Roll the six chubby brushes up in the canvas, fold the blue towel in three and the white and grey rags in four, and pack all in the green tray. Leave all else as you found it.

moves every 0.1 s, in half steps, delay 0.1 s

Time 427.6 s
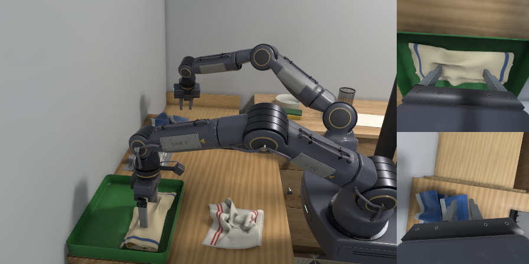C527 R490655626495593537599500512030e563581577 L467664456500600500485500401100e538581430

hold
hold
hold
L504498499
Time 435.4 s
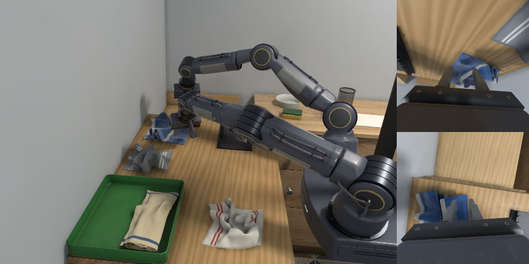C527 R490655626495593537599500512030e563581576 L487659574486581557403500477047e541602478

L501498498501500502497
L501498498
L501498498502500499497
hold
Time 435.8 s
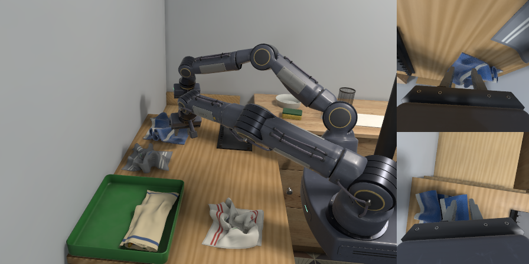C527 R490655626495593537599500512030e563581576 L487659574486581557403499477041e541601478

L503498497500500500497
hold
R503498497500500500497 L501498498500500500497
R502502499 L501500498
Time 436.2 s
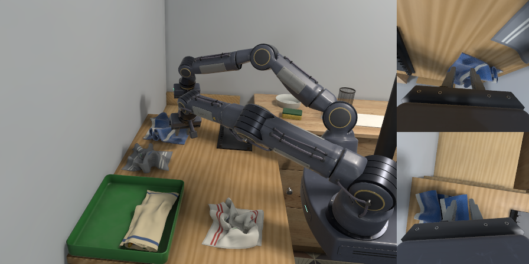C527 R490655626495593537599500512030e563581576 L487659574486581557403500477032e541601477

R500508500 L500504500500500500497
R501516502 L501508502
R499526504 L499514504
R500532506 L497518505
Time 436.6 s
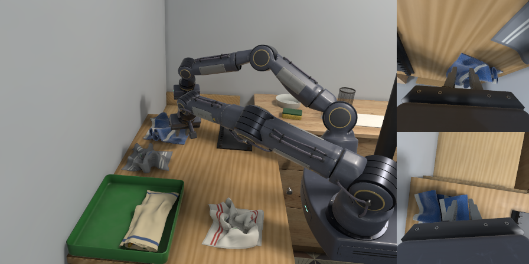C527 R489657627495593536599500512027e563582577 L487661575486581557403500477029e541603478

R498536507 L497520505
R497534505 L497518505
R499528502 L499516502
R500518500 L500512500
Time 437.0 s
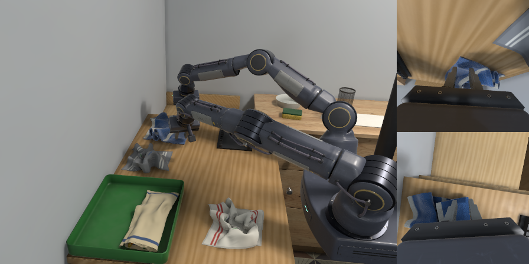C527 R488665628496593536599500512027e561588578 L485665576486581557403500477029e542608482

R502510499 L502508499
R502508499 L502506499
R504508499 L504504499
R501506498 L503506497
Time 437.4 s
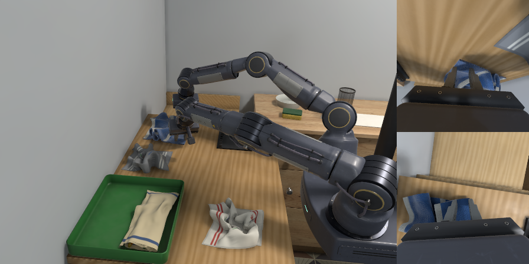C527 R488668629495593537599500512027e560589578 L485667577486581557403500477029e542610482

R503504497 L503504497500500500497
R501506498 L503504497500500500496
L503502497500500500508
hold
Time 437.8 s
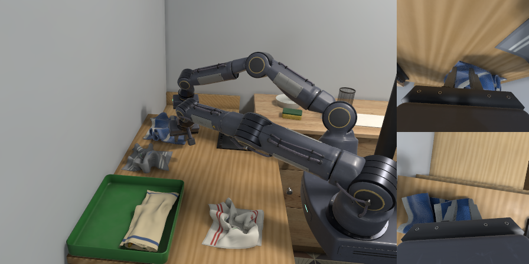C527 R488668629495593537599501512027e560589578 L485668577486581557403500477029e542610482

hold
hold
hold
hold
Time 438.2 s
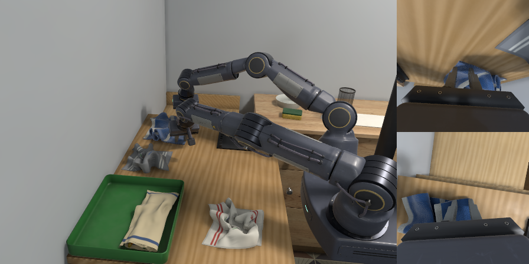C527 R488668629495593537599501512027e560589578 L485668577486581557403500477026e542610482

hold
R503504497502500499497 L501502498500500500497
hold
R503506497499500498500
hold
L503502497500500500497
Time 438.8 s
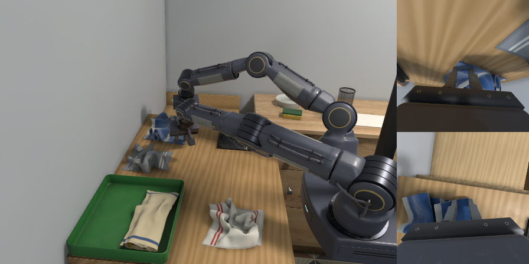C527 R488668629495593537599501512027e560589578 L485668577486581557403500477024e542610482

R504504499499500498497
L503502497500500500497
R504504499499500498497
L503502497498500501497
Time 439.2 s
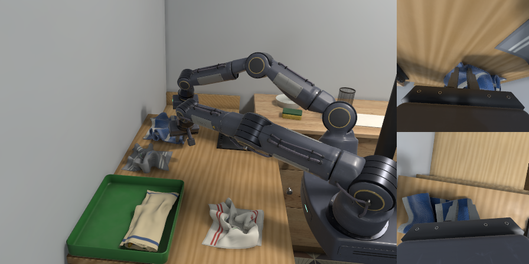C527 R488669629495593537599501512021e560589578 L485668577486581558403500476018e542610482

R503504497500500500497
L503502497500500500497
R503502497499500498497
L501502498499500498497
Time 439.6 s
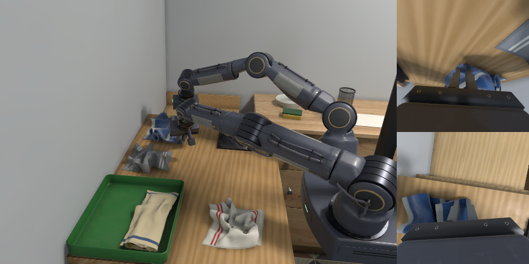C527 R488669629495593537599501512013e560589578 L485668577486581557403500476013e542609482

R503504497500500500497
L504502499500500500497
R503502497500500500497
L503502497
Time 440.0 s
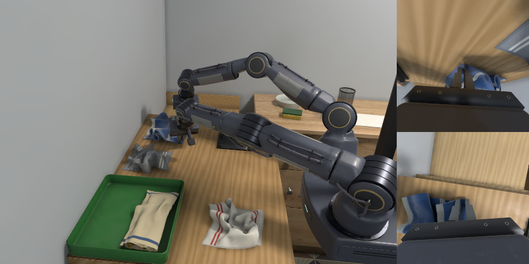C527 R488669629495593537599501512009e560589578 L485668577486581557403500476005e542610482

hold
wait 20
R503504497499500498497 L503502497500500500497
R503504497499500498497
R503502497500500500497
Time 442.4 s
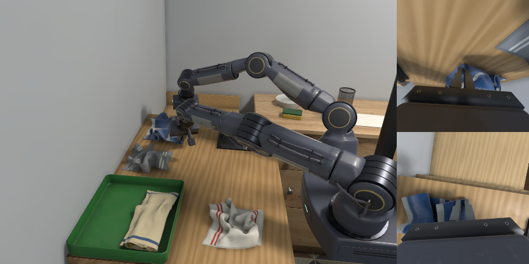C527 R488669629495593537599500512009e560589578 L485668577486580558403500476004e542609482

hold
hold
hold
R503504497499500498497
hold
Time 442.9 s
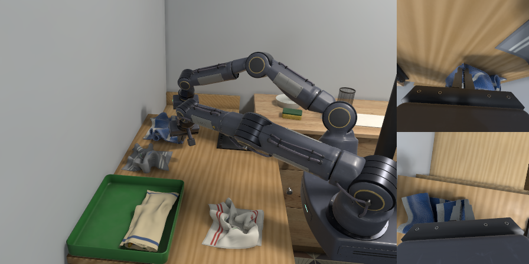C527 R488669629495593537599501512006e560589578 L485668577486580558403500476004e542609482

hold
R503500497500502500500 L503498497
R503494497500502500497 L503494497498500499500
R505486496 L503486497498502499500
R507476496500502500500 L505476496498502501500
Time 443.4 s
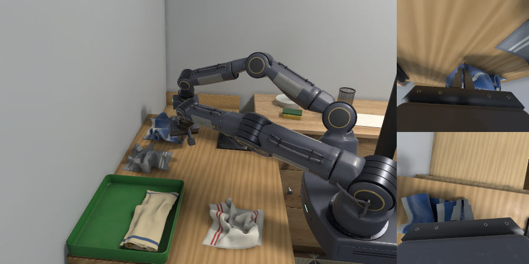C527 R488668629496593537599500511005e560588578 L485668577486581557403500476004e542610483

R507466496500504500500 L505466495498504501500
R509462495500504500500 L504462493
R509462495500504500500 L505464495498504499500
R509462494502504499500 L505464495498504499500
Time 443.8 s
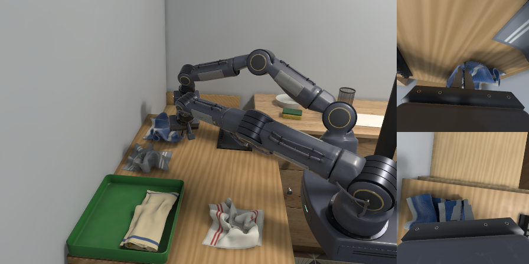C527 R490662628496593537600500509005e562584578 L486661576488582556402500479004e543607483

R507462494502504499500 L505464496496504499500
R507462496500504500500 L505464495496504501500
R510466497 L507470494498504501500
R507472496500502500500 L505472495
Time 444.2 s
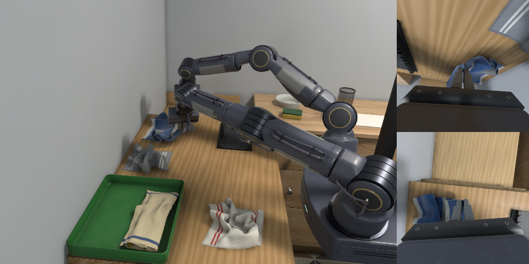C527 R491654628497593537600500506005e564581577 L486654576490583554402500482004e546606486

R505480495 L505478495499502498500
R503486497500502500500 L503486495
R504492499
hold
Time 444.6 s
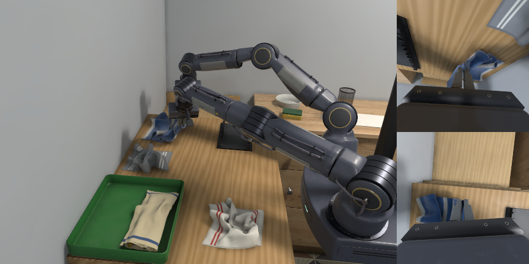C527 R492651627498593537600500505005e564580576 L486651576491584554401500483004e548608489

L505498495
R501498498
hold
hold
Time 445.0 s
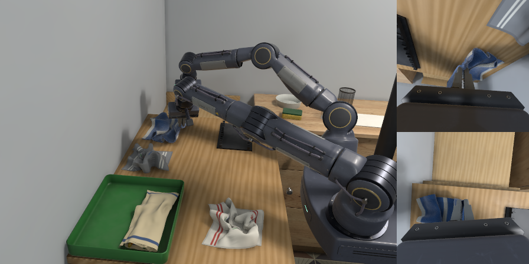C527 R492651628498593537600500505005e564580576 L486650576491584554401500483004e547607489

hold
hold
hold
R505490496501500502500 L507492496499502502500
R507482496501502504500 L509484495500502506500
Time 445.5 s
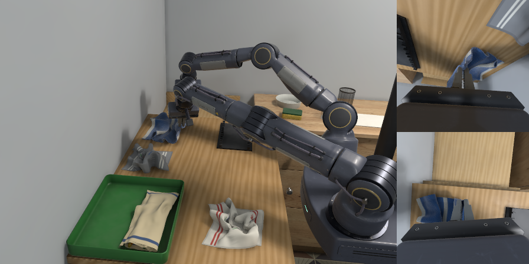C527 R492651628498593537600500505005e564580576 L486651576491584554401500483004e547607489

R513468494498504509500 L513468494499504511500
R519456493497504513500 L514454490499504513500
R525442493498504517500 L520442490498506515500
R527436493497506519500 L522436490496508518500e504446468
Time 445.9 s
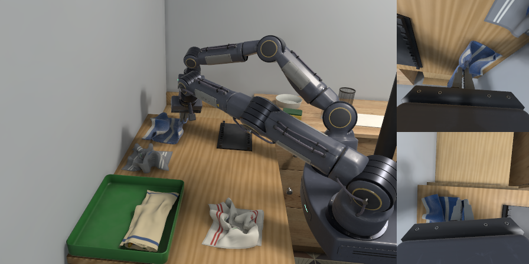C527 R494644627492593536600507503005e569573576 L488644575486583553401493486004e546598483

R527432493497506519500 L523432492497508519500
R527432493497506519500 L521434492497508519500
R525432491497506519500 L521434492498508521500
R525430493497506519500 L521430492498508521500
